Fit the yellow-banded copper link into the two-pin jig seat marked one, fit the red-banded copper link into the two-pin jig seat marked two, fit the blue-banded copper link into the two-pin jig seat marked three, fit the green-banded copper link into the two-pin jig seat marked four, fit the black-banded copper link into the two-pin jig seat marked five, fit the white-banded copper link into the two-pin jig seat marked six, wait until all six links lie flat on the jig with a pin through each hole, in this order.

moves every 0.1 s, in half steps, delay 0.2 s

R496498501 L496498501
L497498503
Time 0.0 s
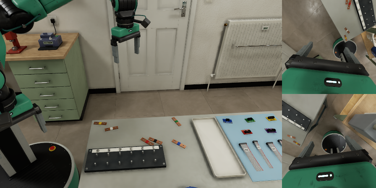C535 R415602335500600500433500426110e340579289 L483585432499600500433500425110e441515514

L498502509500496500500
R498498498 L498508519502492500500
L499518531502488500500
L499526543502482500500
L497536552502478502500
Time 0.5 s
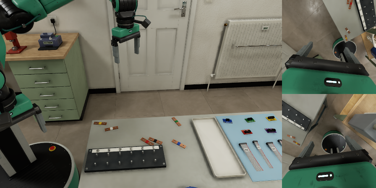C535 R415602335500600500433500425110e340579289 L483586434499600501436500423110e440518516

L494546555504476501500
L487558552504474501500
L481568545505470503500
L473576535503470505500
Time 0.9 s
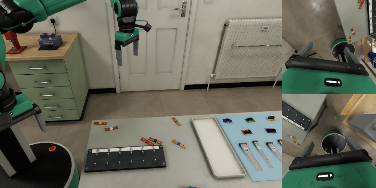C535 R415602335500600500433500425110e340579289 L482595445498600503449502414110e437532525

L466582522503472505500e485596518
L460586505503474503500e489606506
L454586486503476503500e494610491
L450580466503480503500e497616478
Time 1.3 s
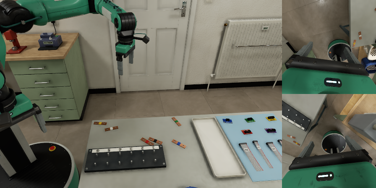C535 R415602335500600500433500426110e339579289 L477612450494600504468502405110e434554529

L447576446502484502500e500626463
R498498500 L450564429500486500500e503620450
L449554417500488498500
L448542411499490496500
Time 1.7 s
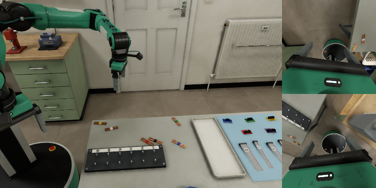C535 R415602335500600500433500426110e339579289 L467629442492600505482503402110e434577523

L451528408497494495500
L454518412496496493500
L457510417496496493500
L462504429497496495500
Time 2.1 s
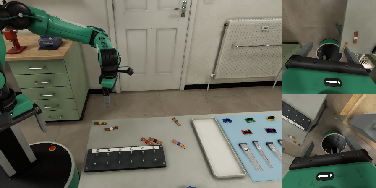C535 R415602335500600500433500426110e340579290 L458637423494600503488502401110e436596508

L468498439497498495500e509532447
L476496454497500495500
L483496469497500497500
L491498486
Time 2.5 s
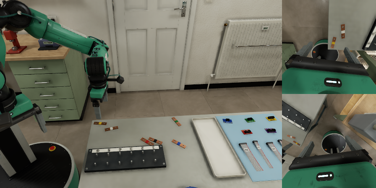C535 R415602335500600500433500425110e340579290 L451638408499600501491501400110e437603497

L495498495
hold
hold
hold
hold
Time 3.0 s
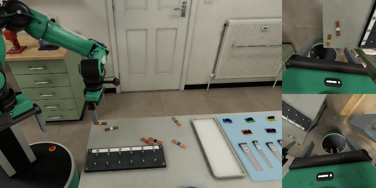C535 R415602335500600500433500426110e340579290 L450638405500600500491500400110e437604495

hold
L496496501
hold
L496496501
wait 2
L494516501500500498460e505490505
L492534502500500498460e506484511
L492544502500500500460e502492510
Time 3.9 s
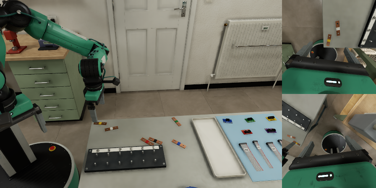C535 R415602335500600500433500426110e340579290 L449638406500600500491500400110e438604496

L494542501500500500460
L496534501500500500474
L496524501
L496512499
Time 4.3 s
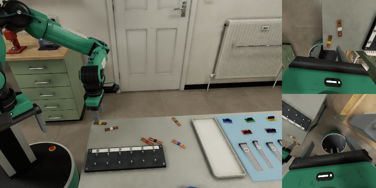C535 R415602335500600500433500426110e340579290 L448647406500600500490500400036e437603498

hold
L498498500
hold
L498500500
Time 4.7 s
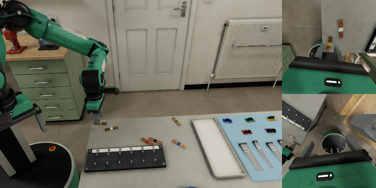C535 R415602335500600500433500425110e340579290 L448649406500600500491500400036e436604498

L498512498
L498526498500500500494
L498526500
L498518500500502498491
L498510500
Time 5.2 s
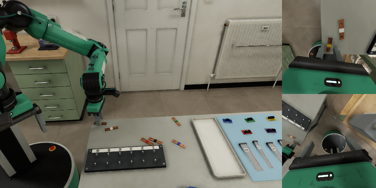C535 R415602335500600500433500426110e340579290 L448654406500600500491500400030e435605498

L498506500500500500500
hold
hold
hold
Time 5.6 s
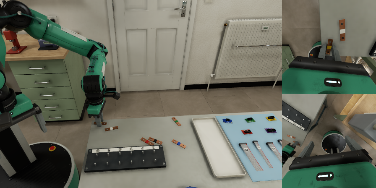C535 R415602335500600500433500426110e340579290 L448655406500600500490500401021e435605498

L498500498500500500479
hold
hold
hold
hold
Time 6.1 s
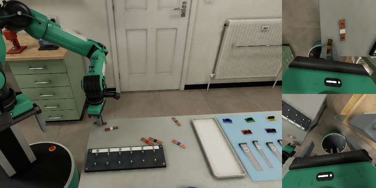C535 R415602335500600500433500425110e340579290 L448655406500600500490500401014e435605498

hold
L500476498500516498500
L507454492500532498500
L527444476500538500500
L548452459502538502500
L564466445500538500500
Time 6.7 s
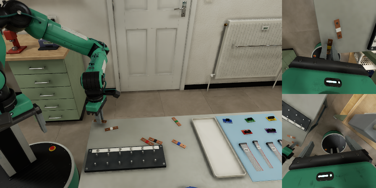C535 R415602335500600500433500426110e340579290 L451648404500600500472500404014e439603496

L569480442500538498500
L571490441500538498500
L571494441500540498500
L571496439500540498500
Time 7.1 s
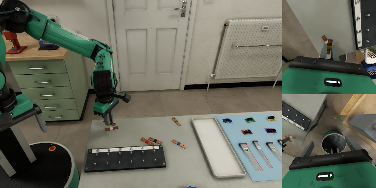C535 R415602335500600500433500425110e340579290 L465644392500600500447500415014e445601482

L571498439500538498500
L571498439500538498500
L571496441500538498500
L571496441500540498500
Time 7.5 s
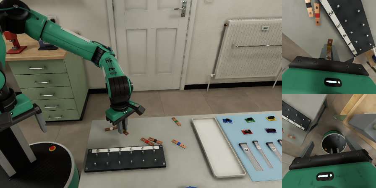C535 R415602335500600500433500426110e340579290 L481644379500600500425500434014e450599467

L571496441500540498500
L571500439500538498500
L571502441500538498500
L564508447500538498500
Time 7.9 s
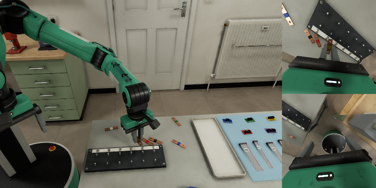C535 R415602335500600500433500426110e340579290 L496644367499600501409500458014e453593450

L554512455500538498500
L534516470500538498500
L517514484499536496500
L503510497499524496500
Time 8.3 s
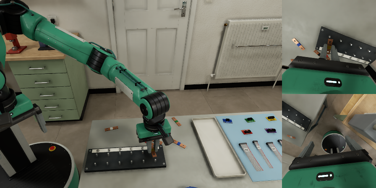C535 R415602334500600500433500425110e340579290 L508647358499600501401499484014e453587433

hold
hold
hold
L496500499500500502500
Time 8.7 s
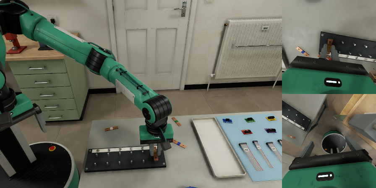C535 R415602335500600500433500425110e340579290 L509648357501600500400501495014e453587432

L495500497
L495500497500500502500
L496500499
L496502501
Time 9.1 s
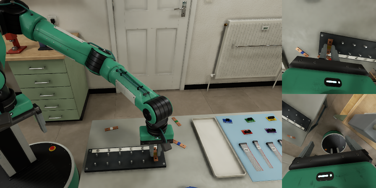C535 R415602335500600500433500426110e340579290 L509649357500600501400500495014e452587431

L496502501
L496506501
L496508501
L496512501
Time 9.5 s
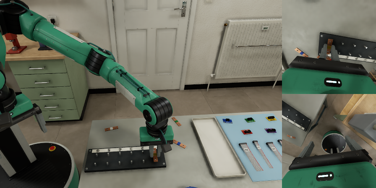C535 R415602335500600500433500425110e340579290 L508650357499600501400499495014e452588431

L498512500
hold
hold
hold
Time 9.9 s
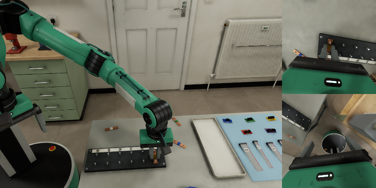C535 R415602335500600500433500425110e340579290 L508653357499600501400499495014e452588430

L496498501500500500514
L496498501500500500512
hold
hold
hold
